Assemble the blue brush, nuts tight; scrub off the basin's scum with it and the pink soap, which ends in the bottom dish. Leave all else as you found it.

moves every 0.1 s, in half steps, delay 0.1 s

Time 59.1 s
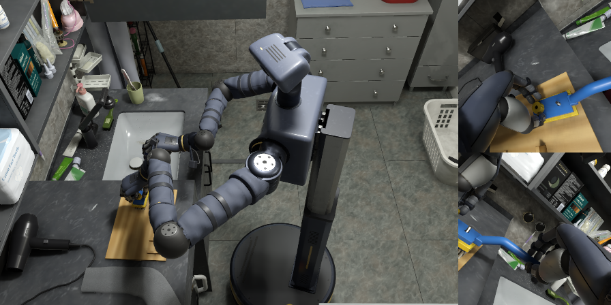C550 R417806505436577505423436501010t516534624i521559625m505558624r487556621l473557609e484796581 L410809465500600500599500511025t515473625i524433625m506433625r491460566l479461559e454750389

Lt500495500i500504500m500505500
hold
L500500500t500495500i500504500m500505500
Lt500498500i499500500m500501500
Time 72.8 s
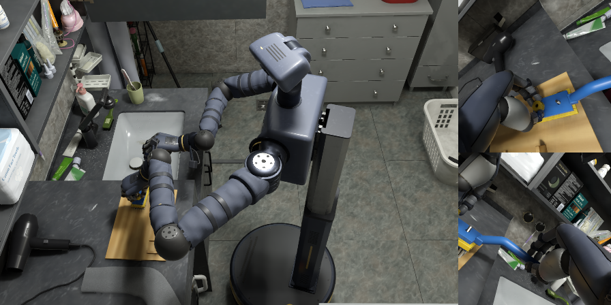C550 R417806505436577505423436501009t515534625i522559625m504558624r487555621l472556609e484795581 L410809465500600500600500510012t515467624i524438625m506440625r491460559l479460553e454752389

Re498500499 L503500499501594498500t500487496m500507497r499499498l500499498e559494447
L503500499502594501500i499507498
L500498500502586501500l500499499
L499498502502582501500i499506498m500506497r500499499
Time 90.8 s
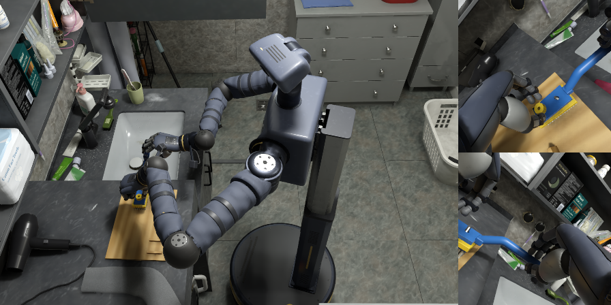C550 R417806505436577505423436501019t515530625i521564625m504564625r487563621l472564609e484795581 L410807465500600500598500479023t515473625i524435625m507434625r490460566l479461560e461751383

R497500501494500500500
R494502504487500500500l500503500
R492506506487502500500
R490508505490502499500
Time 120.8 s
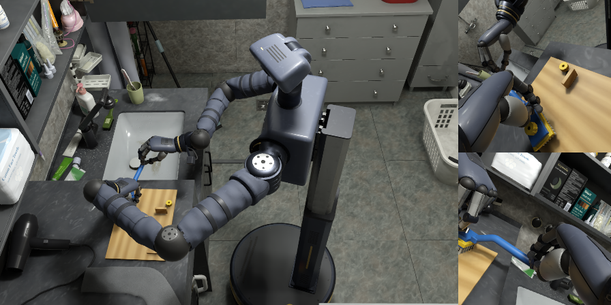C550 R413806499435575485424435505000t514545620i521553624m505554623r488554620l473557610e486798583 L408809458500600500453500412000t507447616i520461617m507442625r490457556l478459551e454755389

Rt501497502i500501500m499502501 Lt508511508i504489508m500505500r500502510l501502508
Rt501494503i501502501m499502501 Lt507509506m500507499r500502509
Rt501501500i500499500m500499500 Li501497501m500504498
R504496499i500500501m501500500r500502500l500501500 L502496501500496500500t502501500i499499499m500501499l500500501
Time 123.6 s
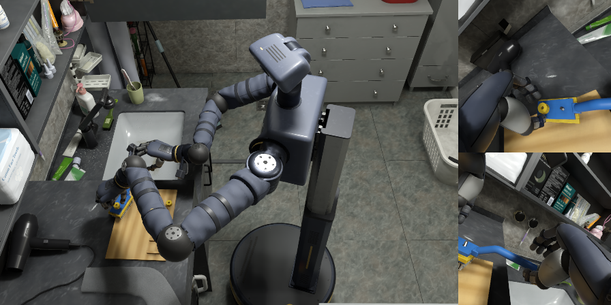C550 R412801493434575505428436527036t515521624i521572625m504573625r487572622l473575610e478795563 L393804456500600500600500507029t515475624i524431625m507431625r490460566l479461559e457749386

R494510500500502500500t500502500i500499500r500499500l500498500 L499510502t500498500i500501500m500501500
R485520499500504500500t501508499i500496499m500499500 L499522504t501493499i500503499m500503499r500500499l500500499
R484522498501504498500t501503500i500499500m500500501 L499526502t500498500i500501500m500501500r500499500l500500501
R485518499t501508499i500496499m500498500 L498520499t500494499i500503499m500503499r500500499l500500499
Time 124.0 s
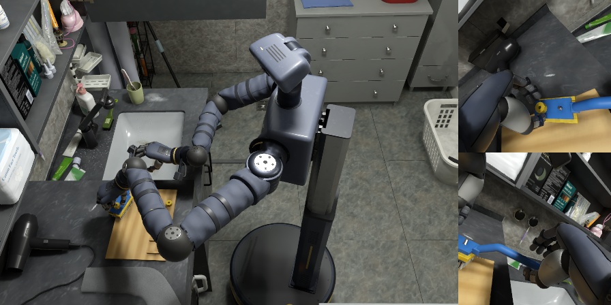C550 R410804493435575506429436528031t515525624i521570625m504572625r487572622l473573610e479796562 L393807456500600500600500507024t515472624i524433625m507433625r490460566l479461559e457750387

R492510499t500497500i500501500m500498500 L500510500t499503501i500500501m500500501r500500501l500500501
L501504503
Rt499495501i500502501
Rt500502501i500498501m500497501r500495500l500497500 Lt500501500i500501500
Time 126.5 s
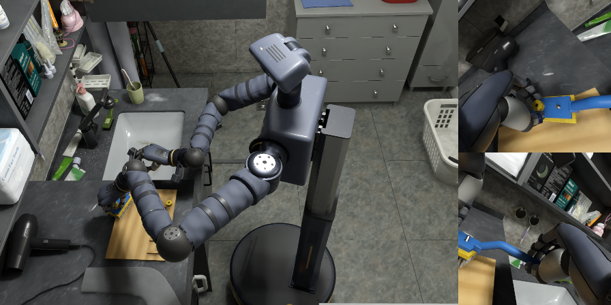C550 R409806493435576507428436528010t516534624i521558625m504559625r488558622l472556610e479796561 L392810456500600500600500507017t515469624i524435626m507438626r490460566l478461560e456751387

Lt500496500
Lt501496499i500503499m499504499
Lt501488496i499508498m499509497r500500497l501500498
Lt502479492i498513496m499513495
L499498502t503476490i498513496m499513494r500500497l501500497
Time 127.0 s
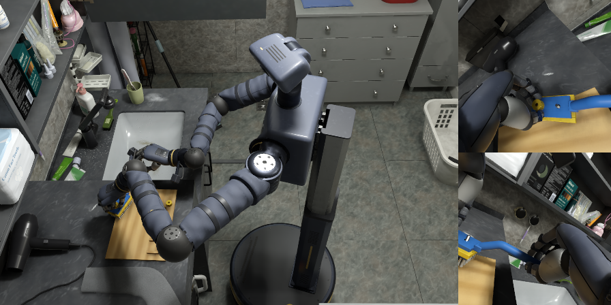C550 R409806493435576507428436528010t516534624i521558625m504559625r488558622l472556610e479796561 L392810456500600500600500507014t515466624i524436625m506438625r490460566l478461560e456751387

Lt503476490i498513496m499513494r500500497l501500497
Lr500500497
Lm500513494r500500497l500500498
Lr500500497l500500498
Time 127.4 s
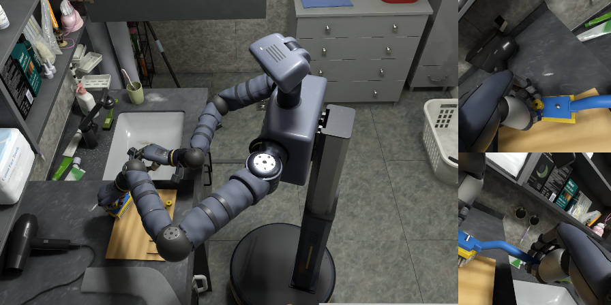C550 R409806493435576507428436528010t516534624i521558626m504559625r488558622l472556610e479796561 L392809456500600500600500507012t514465624i524436625m505439625r490460562l479461556e456751387

hold
Li498514495r500499497l500499498
Rt501519494m500494497
hold
L501498503r500499498l500499498
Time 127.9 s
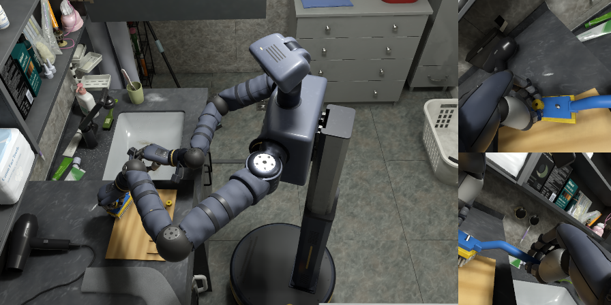C550 R409806493435576507428436528010t516534624i521558626m504559625r488558622l472556610e479796561 L392809456500600500600500507012t514465624i524437625m506439625r490459558l479460553e456751387

hold
hold
Lt504474489i498515495m500515494r499498499l500499499
Lt505471486i497517494m500516492
L502500501500520500500t505469485i497518494m499517492
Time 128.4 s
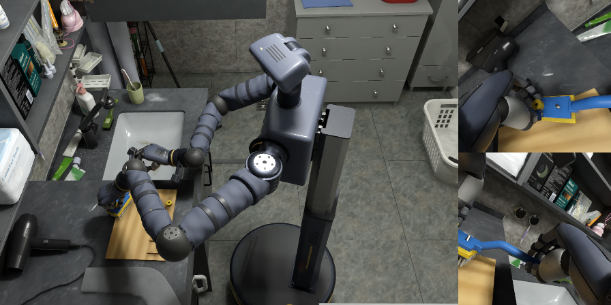C550 R409806494435576507428436528010t515534624i521558626m504559625r488558622l472556610e479796561 L392809457500600500600500507011t514465624i524437625m506439625r490458556l478458551e456751387

L502500501500560500500i497518493
L502498501500570500500
L500498500501542503500
Lt501473488m502514493
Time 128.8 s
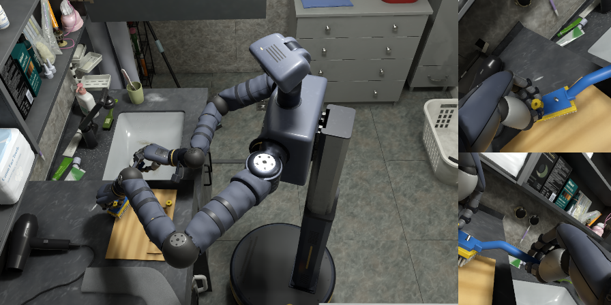C550 R409806493435576507428436528010t515534624i521558626m503559625r488558622l472556610e479796561 L392809456500600500596500472009t517463623i524437625m503441625r490457556l478458551e460752383

L501498503
Lt500471486i496519493m502515492
hold
hold
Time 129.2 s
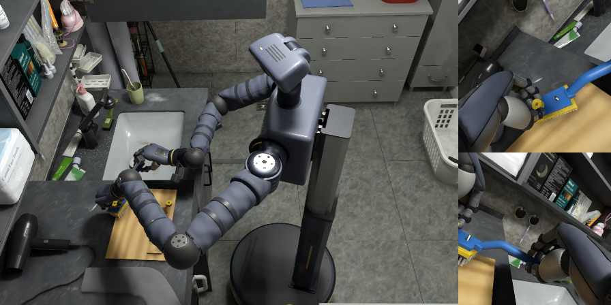C550 R409806494435576507428436528010t515534624i521558626m503559625r488558622l472556610e479796561 L392809457499600500595501470010t518464624i524436625m506441625r490457556l478458551e461752382

Lt498470486m500514493
Rm501494497r500497499
hold
L502500505501506498500t497470486
L503500503501526498500
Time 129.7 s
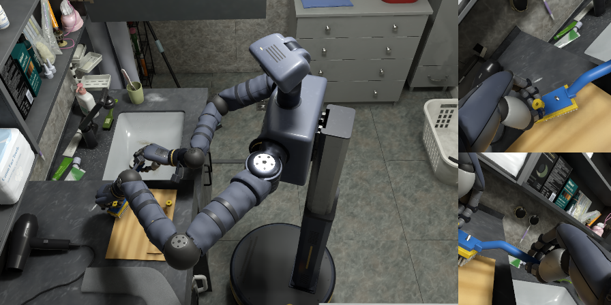C550 R409806494435576507428436528010t515534624i521558626m504559625r487558622l472556610e479796561 L392809456499600500595501470010t519464624i524436625m507441625r490457556l478458551e461752382

L503498503500536500500
L501498503500526500500t495470485m499513493e506494496
hold
Lt492470485m499512494
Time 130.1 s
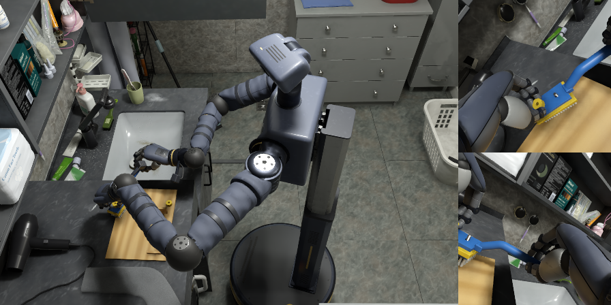C550 R409806494435576507428436528010t515534624i521558625m504558625r487558622l472556610e479796562 L392809456500600500588500453010t521464624i523436626m506443625r490457556l478458551e462752381

hold
Lt491471485i498520492
L505498504500498500500t496481492i499514495m500508496
R501498498499498502500 L508500503500492500500t499495499i500503499m500502499
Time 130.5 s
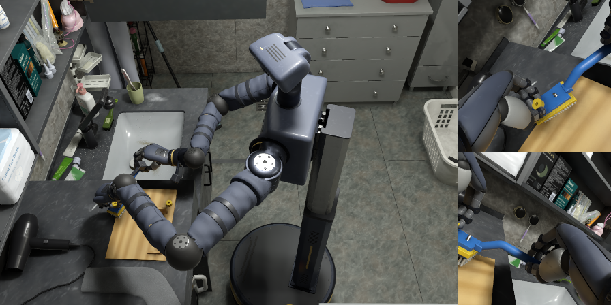C550 R409806494435576507428436528010t515534624i521558625m504558625r487558622l472556610e479796561 L392809456500600500588500452009t520463623i523436626m505443625r490457556l478458551e462751381

R501498503499494502500 L511500504500482500500t501500500i499500500m501500500
R502500507500490500500 L519500507501466498500m501500500
R505500510500486500500 L526498509501454498500
R506500513500480500500 L533498509500454500500
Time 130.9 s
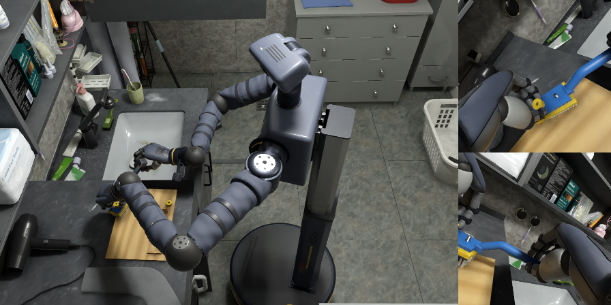C550 R409806494435575504428436526010t515534624i521558625m504558625r487558622l472556610e479796564 L394810456500600500594500465013t521465624i524434626m505441625r490457556l478458551e462752381

R507500515500478500500 L537498511500462500500t499498499m500502499
R507500515500478500500e509490554 L537498511500470500500t495499500i500503499m501501499r500503510l501503509
R505500515500478500500e507486551 L535498510500476500500t496495499i500505499m501503499r500503509l501503508
R504500512498482499500 L530498511500482500500t498490497i499507498m501505498r500501504l501501504e490490511
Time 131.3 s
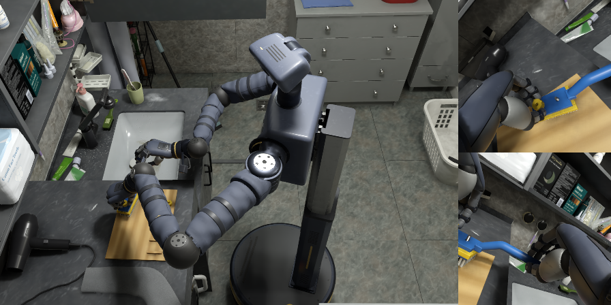C550 R410806497435575495425436515010t515534624i521558625m504558625r487558622l472556610e481795574 L401809458500600500600500492014t519466624i524434626m505440625r490458557l478459552e461752383

R504500508498486499500 L523498508500486500500t500493498i499504499m500504499r500500498l500500498e490494509
Rt503519493i500490496 Lt501499500i499501500m500501500r500499497l500499496e497498503
Lt501502500i500498500m500499500r500500498l500500498
Lt501504500i500497500m500497500
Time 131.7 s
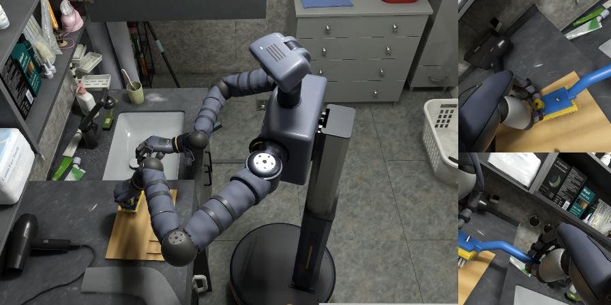C550 R411806499435575488424436508010t515533624i521558625m504558625r487558622l472556610e483794581 L405809459500600500600500502013t518465624i524435626m506440626r490460561l478460555e459751384

Lt500504500i500496500m500496500r500500499
R501500498 L501500503t500504500i500497500m500497500
Lm500498499
Lm500499499
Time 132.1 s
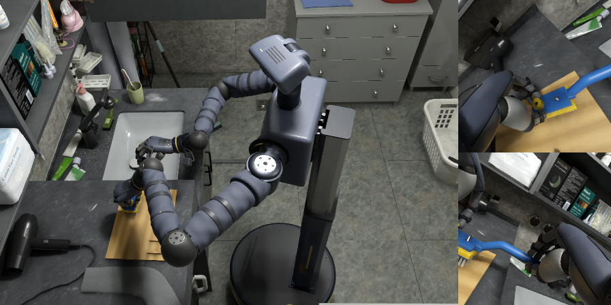C550 R411806499435575488424436507010t515533624i521558625m504558625r487558622l472556610e483794581 L405809459500600500600500502022t518470624i524430626m505436626r490459560l478460554e459751384

hold
hold
L497492501t500502500i500499500m500498500
L497484503t498503500m501496499r500500502l500500502
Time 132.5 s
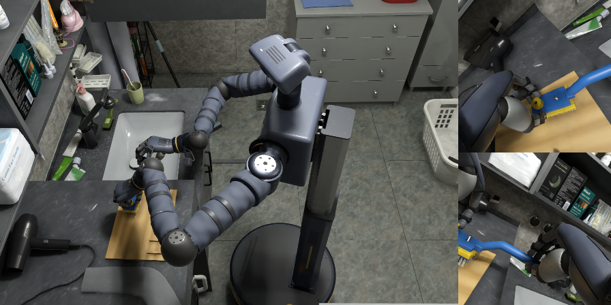C550 R411806499436576488424436507010t515533624i521558625m504558625r487558622l472556610e483794581 L405809459500600500600500502024t518471624i524429626m505434625r490459560l478460554e459751384

L497472503i500500499l501501504
Rt502515495i499493497m500496498r500498499 L502464501500502500500t497505500i500499499m501495499
Rt500505498i500497499m500499499r500499500 L512458502500510500500i500500499m501497500r500500502
Rt500499500i500501500m500501500r500501500l500501500 L526458505500522500500m500499501r500500502l500500502
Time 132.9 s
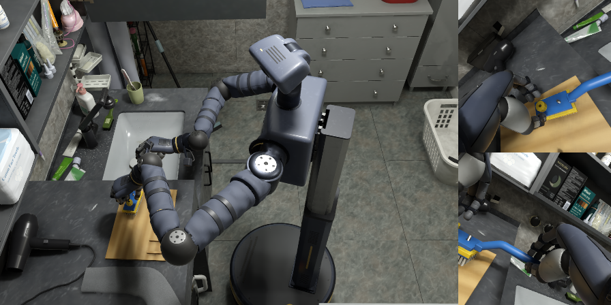C550 R411806499436576488424436507010t516533624i521558625m504558625r487558622l472556610e482794581 L405803460500600500600500501031t516475624i524429625m506429624r490459562l479461558e459750384

Rt500498500i500502500m500502500r500503500l500503500 L544472507500544500500t499502500r500500502
Rt500497500i500504500m500504500r500504500l500504500 L558490510500562500500r500500502
Rt500496500i500504500m500505500r500505500l500505500 L568502511500570500500i500500501r500500502
Ri500505500r500506500l500507500 L574506511500570500500
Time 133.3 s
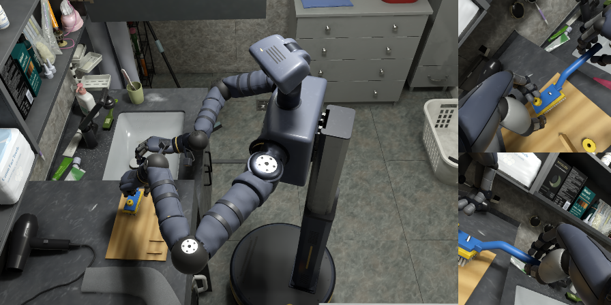C550 R411806499436576488424436507016t515530624i521561625m504561625r487561622l472559609e482794581 L415798461500600500594500466034t515477624i524429625m506429625r490459565l478461559e466750378

Rt500498500l500507500 L576508512500570500500
Rl500507500 L574508511500568500500
Rm500501500l500504500 L560518510503556499500
L544528507503540499500
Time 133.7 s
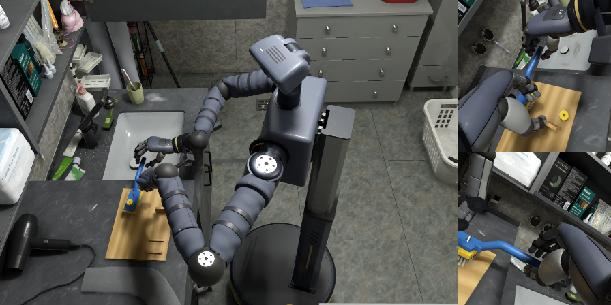C550 R411806499436576488424436508022t515528624i521565625m504565625r487566622l472567610e482794581 L431800464499600499566500425034t515478624i524429626m506429625r490459566l478461559e477753372

Rt500501500 L525534502501522498500
L510534501
L502524501
hold
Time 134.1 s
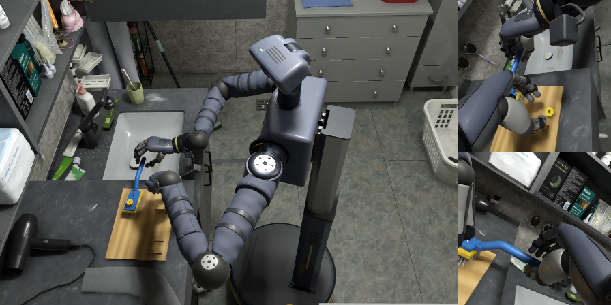C550 R411806499436576488424436508022t515528624i521565625m504565625r487566622l472568610e482794581 L436807464500600500555500416034t515478624i524429626m506429625r490459566l478461559e480754370

hold
hold
R498502499500498500500 L500512500
R496504501500494500500 L500528500
L502538501
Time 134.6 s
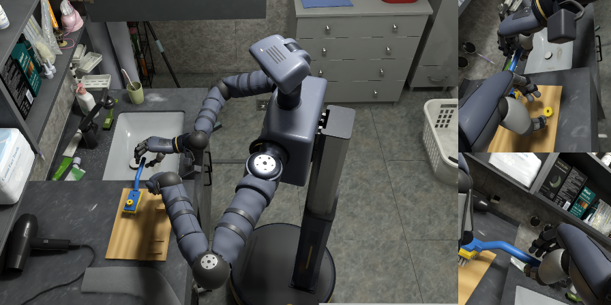C550 R411806499436576488424436507022t515529624i521565625m504565625r487566622l472568610e483794581 L436808464500600500555500417034t515478624i524429626m506429625r490459566l478461559e480755370

L500540500
R500500500 L500538500
L500530500
L502518501
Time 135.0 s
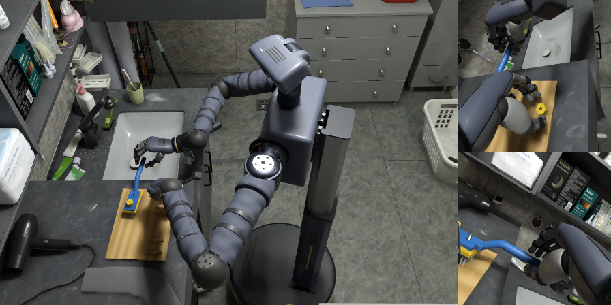C550 R410807499436576486423436505022t515529624i521565625m504565625r487566622l472568610e483794582 L435817464500600500555500417034t515478624i524429626m506429625r490459566l478461559e479756371

hold
hold
Rt500504500i500496500m500497500r500495500l500495500 Lt500496500i500506500m500504500
Rt500505500m500496500 Lt500490500m500510500
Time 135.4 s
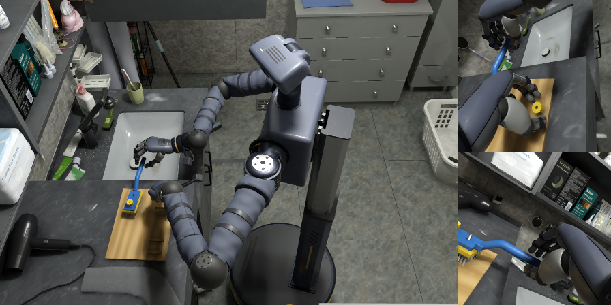C550 R410807499436576486423436506022t515529624i521565625m504565625r487566622l472568610e483794582 L436819464500600500555500417034t515478624i524429626m506429625r490459566l478461559e478756371

Ri500495500r500495500l500494500 Lt500490500i500507500m500505500
Rt500505500i500495500m500496500r500494500l500494500 Lt500496500i500506500m500505500
Rt499500500i500499500m500496501 Lt500497500m500503500
Ri500501500 Lt500495499i499504499m500505499
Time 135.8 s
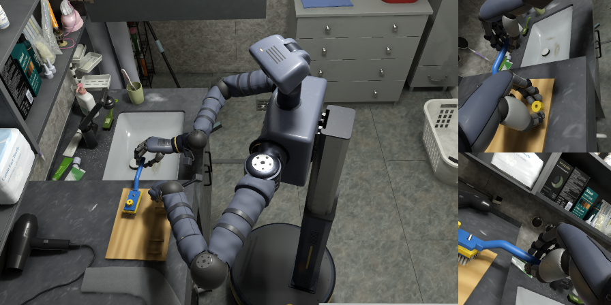C550 R410807499436576486423436506013t515532625i521561626m504561625r487559622l472560610e483794582 L436819464500600500555500417018t515469624i524437626m506436626r490459566l478461559e478756371

Rt500503499i500498499m500501500l500497500 Lt501487496i499506497m500508497r500500497l501500498
Rt501512497i500494499m500500499 Lt502483494i498508497m500509496
Rt502519494i499490497m500497498r501497499 Lt501486496i499506498m500507497r500500497l501499497
Rt502523492i499489497m500495498 Lt500492498i499504499r500500497l501499497
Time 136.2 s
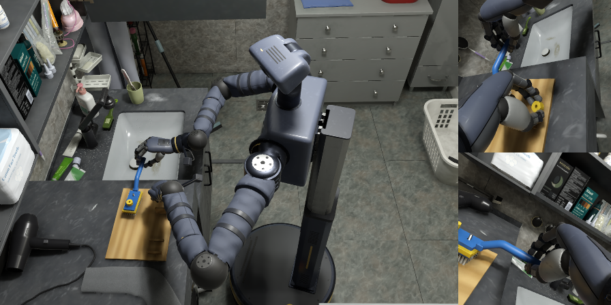C550 R410807499436576486423436505012t515533625i521560626m504560625r487558622l472557610e483794582 L436819464500600500555500417013t516467624i523440625m506438625r490459563l479461558e478756371

Ri499489496r501496498
Ri500488496 Lm500506498r500500497l500500498
Rt501520493 Li500503499r500500497l500500498
Rr500497499 Lt500493498l500500498
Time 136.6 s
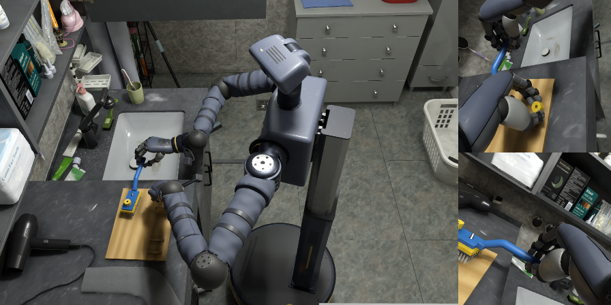C550 R410807499436576486423436505011t516534624i521560626m504560625r488558622l472556610e483794582 L436819464500600500555500417014t515468624i523440625m507438625r490459560l479460555e478756371

Li500502500m499505498r500499497l500499498
L500496500t500494498l500499498
L500482500
L500462500m500504498r500499500
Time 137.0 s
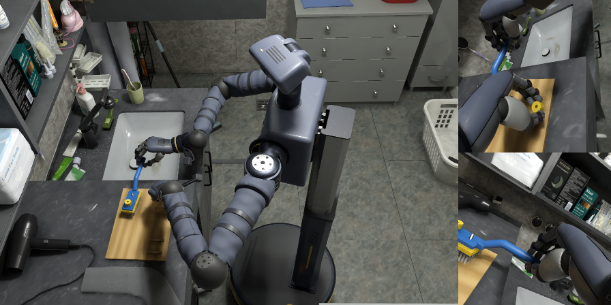C550 R410807499436576486423436505011t516534624i521560626m504560625r487558622l472556610e483794582 L436818464500600500555500417014t515468624i524439625m506438625r490459557l478459552e478756371

L500440500
L497424501
L489424502500494500500
Re500500500 L475434504500484500500t500492498i499503499m500505498r499499499l500499500e482482509
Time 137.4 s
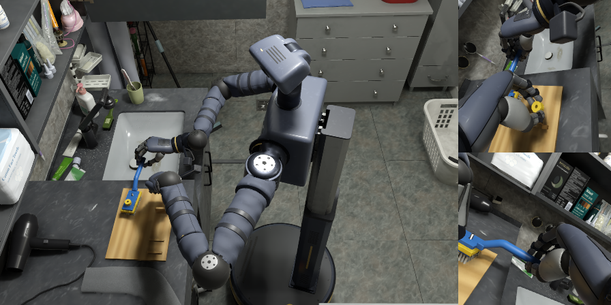C550 R410807499436575486423436505011t516534624i521560626m504560625r487558622l472556610e483794582 L435805464499600500556500417014t515468624i524440625m506438625r490458557l478459552e480755370

L457458508498462499500t500493498e467476516
L439480510498440499500e448480528
L428498511500426500500t500492498e438482538
L424504511500424500500t500490498m500506498l500500499
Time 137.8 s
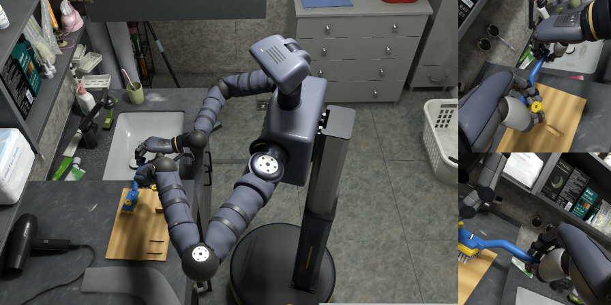C550 R411807499436575487423436506011t516534624i521560626m504560625r487558622l472556610e483794582 L425797466500600500580500439014t515468624i523440625m506438625r489457557l478458552e473751374

L426506512500424500500t500489497i500504499
L430508512499426502500m500507498
L442512509499432502500t500490497
L456518506499442502500t500492498i499503499m499506498
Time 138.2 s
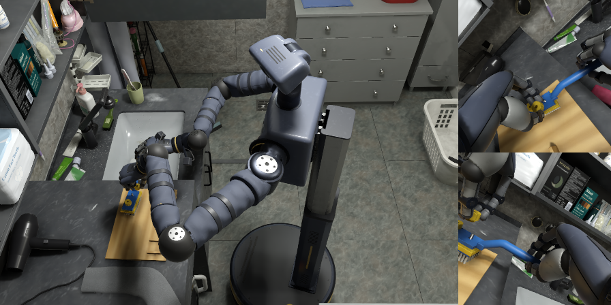C550 R410807499436576487423436506011t516534624i521560626m504560625r487558622l472556610e483794582 L410798468500600500599500490014t515467624i524440625m507438626r489457556l478458551e458747385

L471528503500466500500t499493498i499502499
L487534502498488499500t499496498i500501499m499504498e485502518
L496524501t499497499r500500501l501501502
Lr500501502
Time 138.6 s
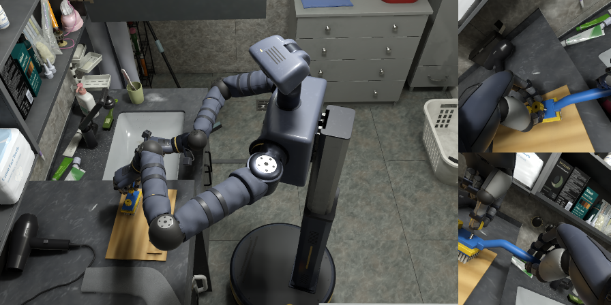C550 R410807499436576486423436506011t516534624i521560626m504560625r487558622l472556610e483794582 L404804469500600500599500511014t515468624i524440625m506438626r489457556l478458551e451748393

Ri499487495 Lt500493498m500504498l501501502
Lt500489497i499502500m500505498r501500500l501500500
L500502500t501488497i499503500m500506498r500499499l500499499
L500506500i499504499r500499498
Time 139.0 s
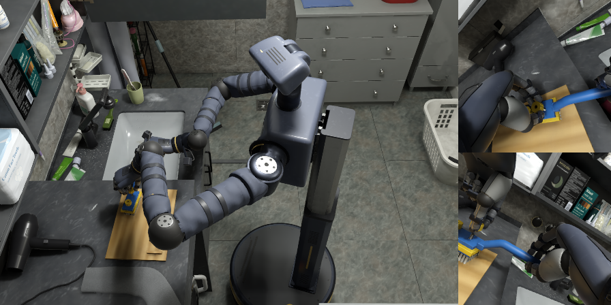C550 R410807499436576486423436505011t516534625i521560626m504560625r487558622l472556610e483795582 L404804469500600500599500511014t515468624i524440625m506438625r490458558l479459553e451747394

L500508500m500507497l500499499
L500510500t500492498i500503499
L500512500t500493498i500502499m500506498
L500512500t500493498m500505498
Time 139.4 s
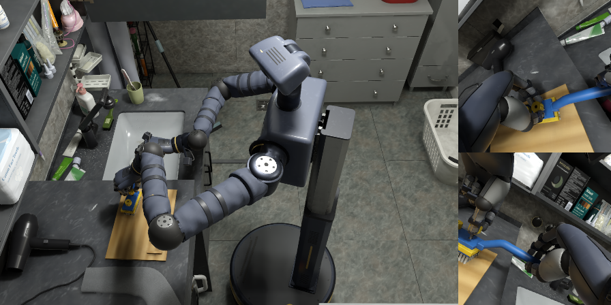C550 R410807499436576486423436506011t516534625i521560626m504560625r487558622l472556610e483795582 L404806469500600500599500511014t515468624i524440625m506438625r490457557l478458551e451748394

L499510502t500494498
L499506502i499501500
L500502500
Lt500492498i499502500
